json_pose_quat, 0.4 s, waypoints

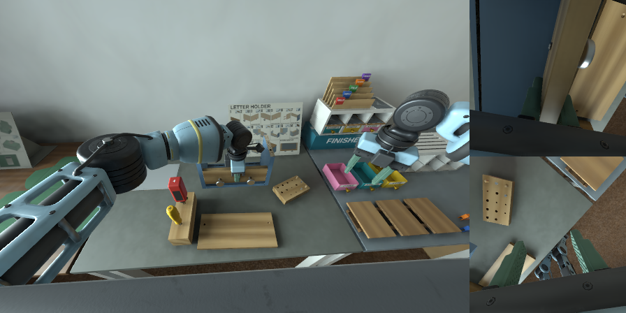R 399 -399 1057, 0 0 -100, -63 -78 0, 62. L 514 -34 924, 0 0 -100, -100 -1 0, 16. Base. Head -3 45. Camera 124 -4 1425, 71 -4 -70, -5 -100 0
{"right": {"position": [0.399, -0.399, 1.057], "rotation": [0.002, -0.942, 0.335, -0.001], "gripper": 0.062}, "left": {"position": [0.514, -0.034, 0.924], "rotation": [0.000, 0.709, -0.705, 0.002], "gripper": 0.016}, "base": [0.000, 0.000, 0.000], "head": [-0.052, 0.778]}

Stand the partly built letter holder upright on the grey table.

{"right": {"position": [0.398, -0.399, 1.057]}, "left": {"position": [0.514, -0.034, 0.858], "rotation": [-0.005, 0.709, -0.705, 0.008], "gripper": 0.000}}
